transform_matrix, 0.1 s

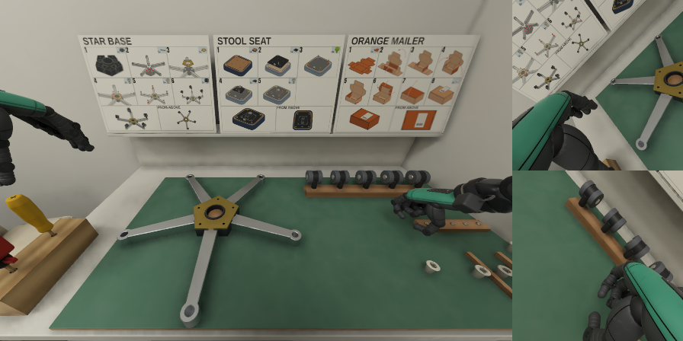R 497 -403 66, -3 -2 -100, 96 28 -4, 12, tips 18 28 107, 17 65 108, 6 43 74, -10 40 66, -21 39 59. L 457 363 285, 0 -1 -100, -98 20 0, 96, tips 15 12 123, 21 -106 124, 4 -106 125, -13 -107 122, -28 -104 102. Base. Head 0 20. Camera 193 0 432, 84 0 -54, 0 -100 0
right matrix: -0.279 0.960 -0.034 0.497 0.960 0.278 -0.018 -0.403 -0.008 -0.037 -0.999 0.066; gripper: 0.012; thumb: 0.018 0.028 0.107; index: 0.017 0.065 0.108; middle: 0.006 0.043 0.074; ring: -0.010 0.040 0.066; little: -0.021 0.039 0.059
left matrix: -0.196 -0.981 -0.004 0.457 -0.981 0.196 -0.009 0.363 0.010 0.002 -1.000 0.285; gripper: 0.096; thumb: 0.015 0.012 0.123; index: 0.021 -0.106 0.124; middle: 0.004 -0.106 0.125; ring: -0.013 -0.107 0.122; little: -0.028 -0.104 0.102
base: 0.000 0.000 0.000
head: 0.001 0.352

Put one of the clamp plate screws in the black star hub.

right matrix: -0.431 0.902 -0.031 0.503 0.902 0.430 -0.023 -0.420 -0.008 -0.038 -0.999 0.065; gripper: 0.000; thumb: 0.018 0.034 0.104; index: 0.018 0.060 0.105; middle: 0.006 0.043 0.073; ring: -0.010 0.040 0.065; little: -0.021 0.039 0.058
left matrix: -0.196 -0.981 -0.004 0.457 -0.981 0.196 -0.009 0.363 0.009 0.003 -1.000 0.285
